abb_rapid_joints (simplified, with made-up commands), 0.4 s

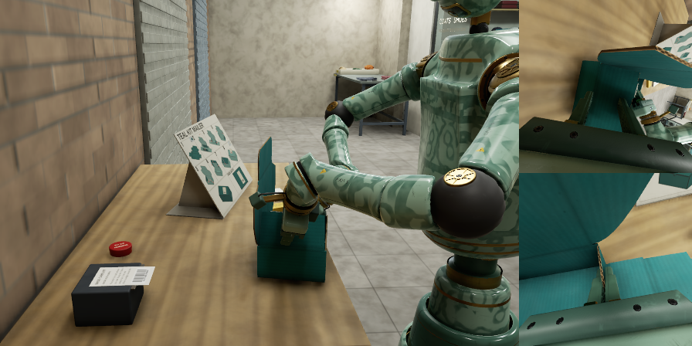R joints 69 30 -114 110 31 -93 141, 473 -126 39, 75 -3 -66, -6 -100 -2, 2. L joints 58 51 -70 107 100 -58 59, 469 126 134, 17 -63 -76, -7 -77 63, 45. Torso joints 349. Base. Camera 476 1043 525, 6 -96 -27, -100 -6 0
T_ROB_R: MoveAbsJ [69.4,30.2,-113.7,109.6,30.8,-93.5,141.0], v10, fine, tool0;
T_ROB_R: g_MoveTo 2.4;
T_ROB_L: MoveAbsJ [57.9,51.2,-69.6,106.7,99.9,-57.9,59.2], v10, fine, tool0;
T_ROB_L: g_MoveTo 45.0;
Set_torso [349.2];
Set_base [0.0,0.0,0.0];

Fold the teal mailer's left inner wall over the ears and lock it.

T_ROB_R: MoveAbsJ [68.5,29.7,-114.2,108.5,29.1,-94.2,142.0], v20, fine, tool0;
T_ROB_R: g_MoveTo 0.0;
T_ROB_L: MoveAbsJ [53.5,47.5,-71.9,108.5,78.9,-53.7,70.5], v150, fine, tool0;
T_ROB_L: g_MoveTo 75.0;
Set_base [0.0,0.1,0.0];
